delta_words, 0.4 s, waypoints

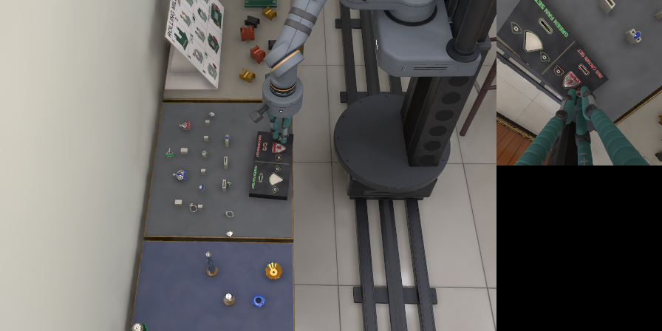R 50 1309 942, 0 100 0, -99 0 11, 14. Base. Camera 1345, -2 84 54, 100 3 0

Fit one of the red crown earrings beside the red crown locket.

R down 4 tipaway 0 open 15
